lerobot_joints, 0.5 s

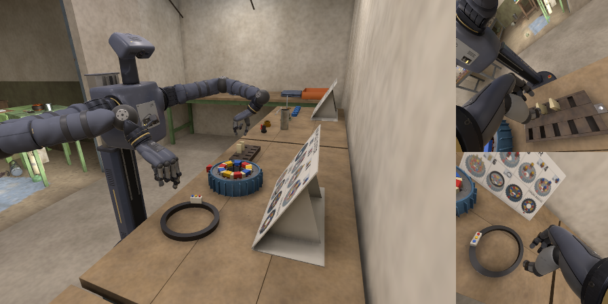R joints 119 88 -112 129 70 -68 45, 450 -350 167, 0 0 -100, 100 0 0, 18, tips 15 23 124, 15 70 126, 7 44 74, -10 41 66, -21 39 59. L joints 102 50 -108 84 127 -110 -134, 451 306 131, -4 -2 -100, 98 18 -4, 18, tips 15 -24 125, 15 -70 125, 7 -44 74, -10 -40 66, -22 -39 60. Torso joints 624. Base. Camera 861 -870 505, -36 86 -36, 93 37 -4
{"right_j1.pos": 119.0, "right_j2.pos": 87.9, "right_j3.pos": -111.6, "right_j4.pos": 129.3, "right_j5.pos": 69.8, "right_j6.pos": -67.7, "right_j7.pos": 45.3, "right_grip.pos": 19, "right_thumb_x.pos": 14.5, "right_thumb_y.pos": 23.3, "right_thumb_z.pos": 124.5, "right_index_x.pos": 14.9, "right_index_y.pos": 69.9, "right_index_z.pos": 125.9, "right_middle_x.pos": 6.5, "right_middle_y.pos": 43.6, "right_middle_z.pos": 73.9, "right_ring_x.pos": -10.2, "right_ring_y.pos": 40.7, "right_ring_z.pos": 65.6, "right_little_x.pos": -21.2, "right_little_y.pos": 39.4, "right_little_z.pos": 59.4, "left_j1.pos": 101.6, "left_j2.pos": 49.7, "left_j3.pos": -108.3, "left_j4.pos": 84.1, "left_j5.pos": 126.7, "left_j6.pos": -109.7, "left_j7.pos": -134.4, "left_grip.pos": 19, "left_thumb_x.pos": 14.9, "left_thumb_y.pos": -23.9, "left_thumb_z.pos": 124.7, "left_index_x.pos": 15.3, "left_index_y.pos": -69.8, "left_index_z.pos": 125.5, "left_middle_x.pos": 6.5, "left_middle_y.pos": -43.7, "left_middle_z.pos": 74.3, "left_ring_x.pos": -10.2, "left_ring_y.pos": -40.0, "left_ring_z.pos": 66.0, "left_little_x.pos": -21.6, "left_little_y.pos": -38.9, "left_little_z.pos": 59.7, "t1.pos": 624.1, "forward.pos": 0.0, "left.pos": 0.0, "turn_left.pos": 0.0}

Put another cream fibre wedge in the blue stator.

{"right_j1.pos": 119.1, "right_j2.pos": 88.0, "right_j3.pos": -111.5, "right_j4.pos": 129.4, "right_j5.pos": 69.9, "right_j6.pos": -67.8, "right_j7.pos": 45.3, "right_grip.pos": 19, "right_thumb_x.pos": 14.7, "right_thumb_y.pos": 24.0, "right_thumb_z.pos": 124.5, "right_index_x.pos": 15.0, "right_index_y.pos": 69.1, "right_index_z.pos": 125.8, "right_middle_x.pos": 6.5, "right_middle_y.pos": 43.8, "right_middle_z.pos": 74.0, "right_ring_x.pos": -10.2, "right_ring_y.pos": 40.6, "right_ring_z.pos": 64.7, "right_little_x.pos": -21.6, "right_little_y.pos": 39.4, "right_little_z.pos": 58.8, "left_j1.pos": 99.2, "left_j2.pos": 49.6, "left_j3.pos": -109.8, "left_j4.pos": 85.0, "left_j5.pos": 118.5, "left_j6.pos": -110.8, "left_j7.pos": -145.6, "left_grip.pos": 19, "left_thumb_x.pos": 14.9, "left_thumb_y.pos": -23.5, "left_thumb_z.pos": 123.9, "left_index_x.pos": 15.4, "left_index_y.pos": -69.9, "left_index_z.pos": 125.1, "left_middle_x.pos": 6.5, "left_middle_y.pos": -43.9, "left_middle_z.pos": 74.8, "left_ring_x.pos": -10.2, "left_ring_y.pos": -40.0, "left_ring_z.pos": 66.8, "left_little_x.pos": -21.2, "left_little_y.pos": -39.6, "left_little_z.pos": 59.3, "t1.pos": 623.6, "forward.pos": 0.1, "left.pos": 0.0, "turn_left.pos": 0.0}
